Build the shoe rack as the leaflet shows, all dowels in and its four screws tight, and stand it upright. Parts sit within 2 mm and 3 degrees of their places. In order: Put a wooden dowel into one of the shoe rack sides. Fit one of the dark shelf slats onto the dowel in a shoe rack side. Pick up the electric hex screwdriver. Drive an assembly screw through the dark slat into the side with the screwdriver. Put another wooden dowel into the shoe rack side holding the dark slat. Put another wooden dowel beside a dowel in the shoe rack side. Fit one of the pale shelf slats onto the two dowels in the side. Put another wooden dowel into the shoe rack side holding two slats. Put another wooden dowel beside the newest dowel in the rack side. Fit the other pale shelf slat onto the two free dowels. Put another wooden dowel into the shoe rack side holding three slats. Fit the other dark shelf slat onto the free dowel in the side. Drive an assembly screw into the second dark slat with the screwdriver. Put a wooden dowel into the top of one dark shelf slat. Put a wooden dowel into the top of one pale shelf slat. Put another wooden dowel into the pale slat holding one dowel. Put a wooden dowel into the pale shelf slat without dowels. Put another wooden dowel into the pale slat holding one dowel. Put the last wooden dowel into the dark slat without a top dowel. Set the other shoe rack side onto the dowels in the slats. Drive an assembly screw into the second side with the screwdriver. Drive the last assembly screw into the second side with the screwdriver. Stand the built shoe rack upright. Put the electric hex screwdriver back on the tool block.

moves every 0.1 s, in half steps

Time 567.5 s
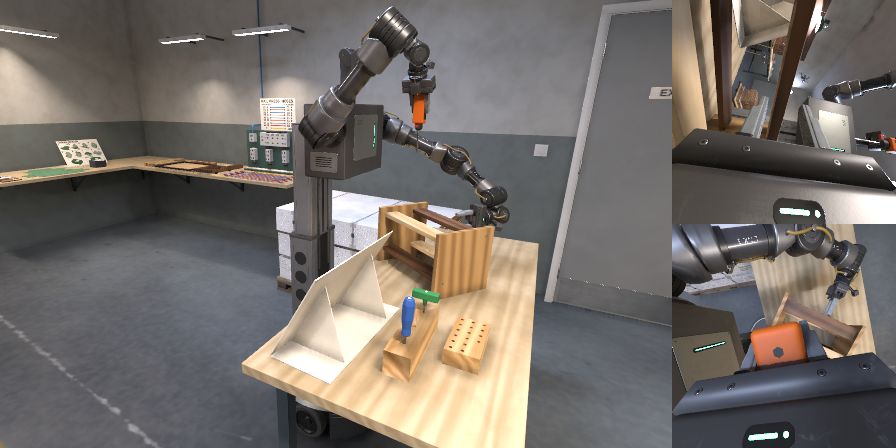C517 R580502616522590538586500450042e538450532 L620604599410500457500400499044e630553660

L565464532e511484515
L549460525e516480528
L534464519e515480526
L520476511e509488518
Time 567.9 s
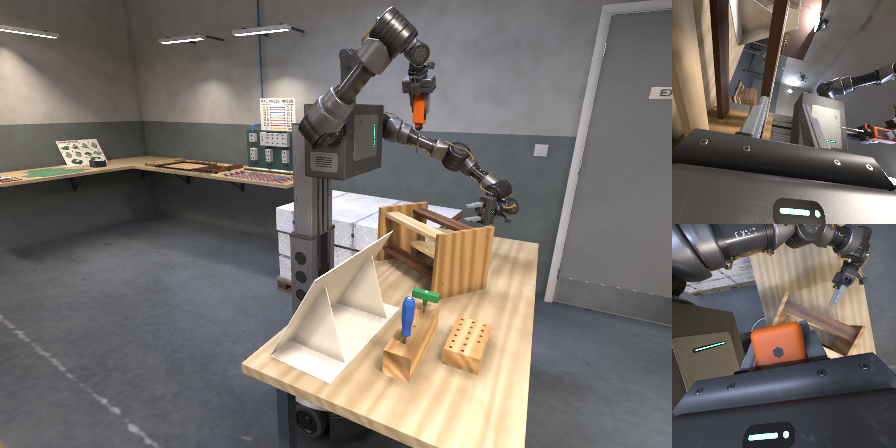C517 R580503616522590538586500450042e538450532 L629598603410500457500400499044e632550663

L513482505
L508492503
hold
hold
hold
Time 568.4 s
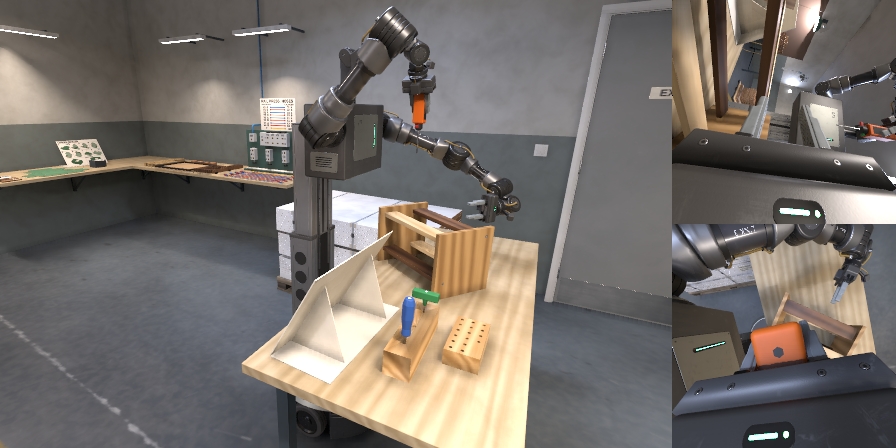C517 R580502616522590538586500450042e538450532 L631595604410500457501400500044e633549664

R500502494500502500500
R498506484500506500500
R496516465500510500500 L499498498
R496522448500514500500
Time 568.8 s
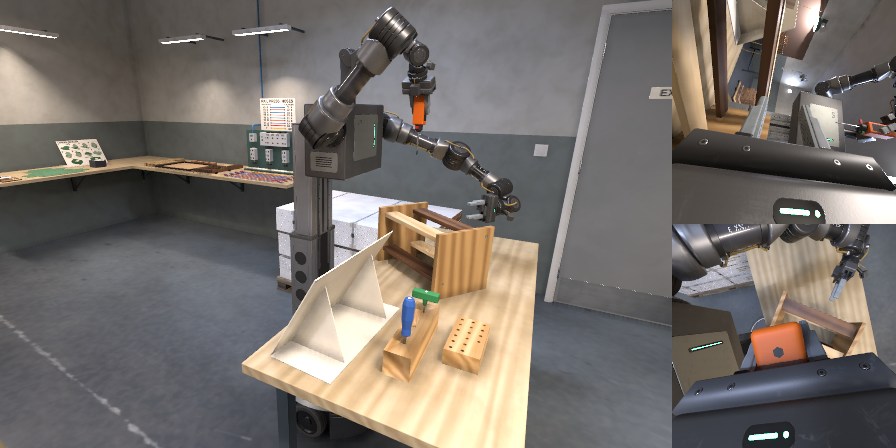C517 R580504613523590537585500447042e538451529 L631595604410500457501400500044e633549664

R497532430500520500500
R494536416499524503500
R491542404499528503500e462526433
R489544394499532503500e454528430
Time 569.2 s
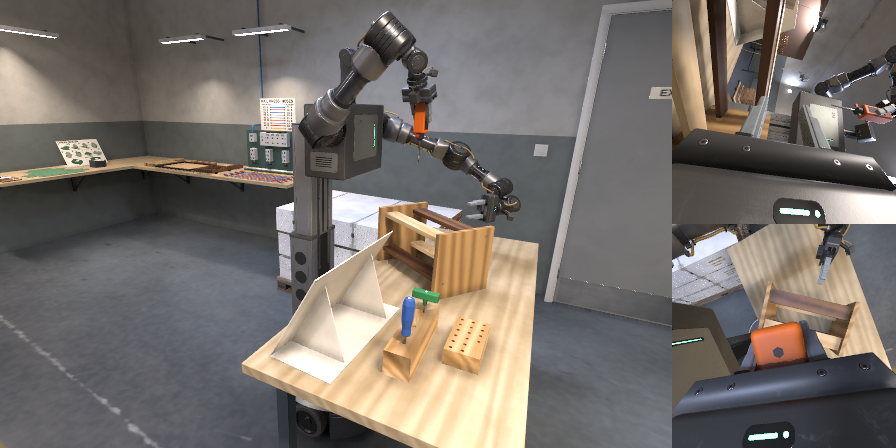C517 R579511599527590534577501436042e533456517 L631595604410500457501400500044e633549664

R487546389499536503500e450530430
R486544387497536503500e449532434
R485544385497536503500e445534438 L498500501
R484544388497536503500e443536441
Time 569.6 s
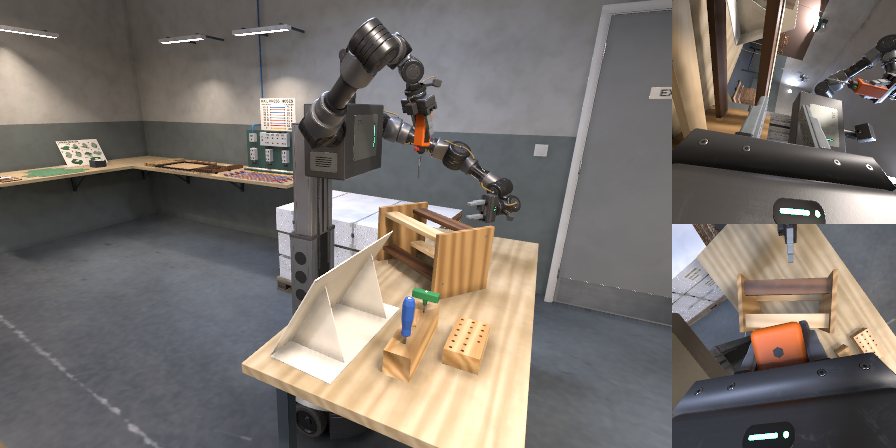C517 R576521574534591524556501417042e522463503 L631595604410500457501400500044e633549664

R482544388497536503500e439534447
R482546387497536503500e430524455
R480546387496536502500e428522461
R478548388496536502500e428518467
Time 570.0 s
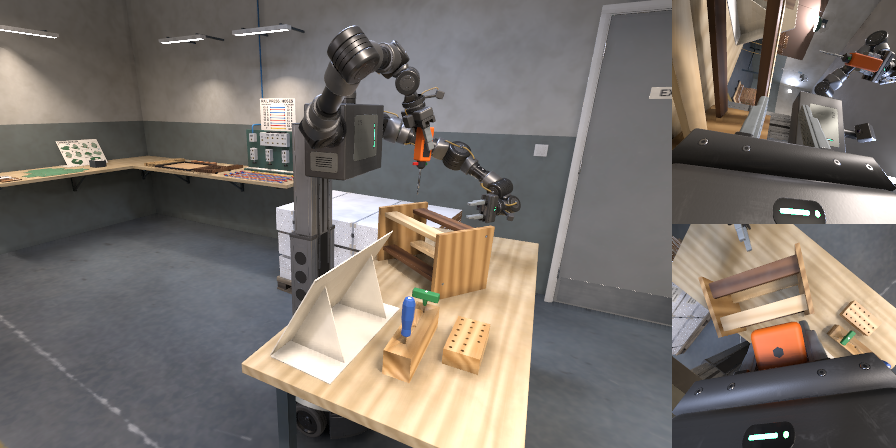C517 R573531551537592514534501406042e509469493 L631595604410500457501400500044e633549665

R479550390496536502500e437528467
R479554392496534502500e438528471
R480558394496534502500e444532473
R481560395496532500500e450540473
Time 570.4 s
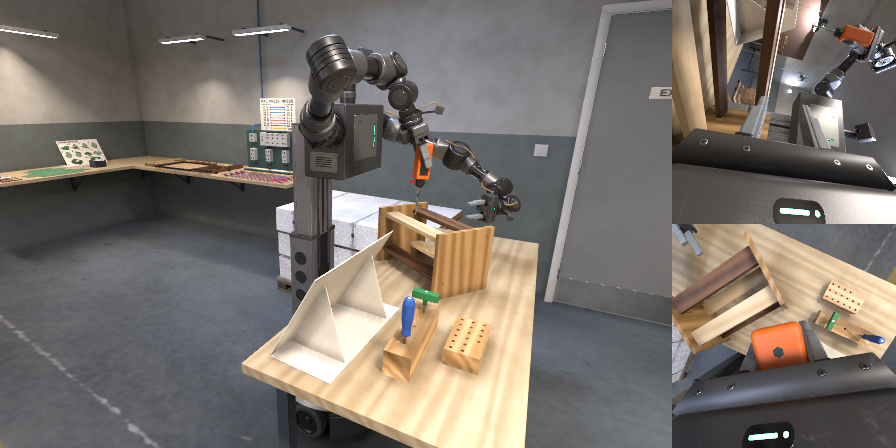C517 R569542530538593504511499401042e496475487 L631595604410500457501400500044e633549664

R480562398496532500500e456552473
R481566400497532499500e459558474
R481570402497530499500
R484572403497528499500
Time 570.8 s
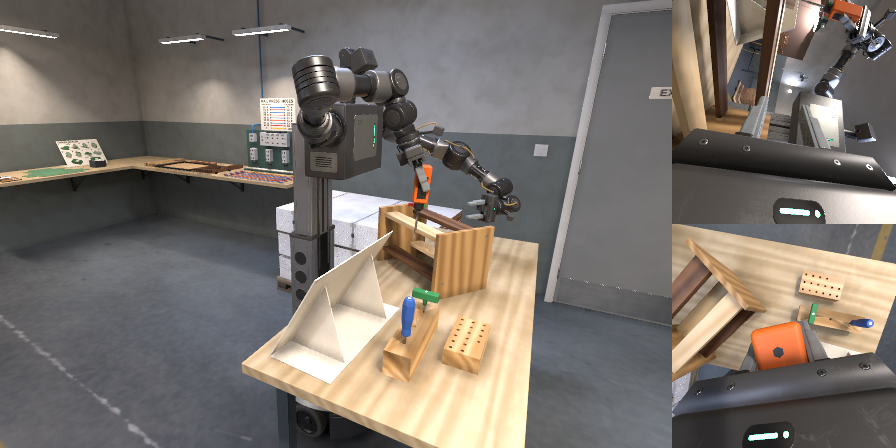C517 R565556509538592494489498401042e488487482 L631595604410500457501400500044e633549664

R484574407498528496500
R484578409498528496500
R485582411498526496500
R486582413498526496500
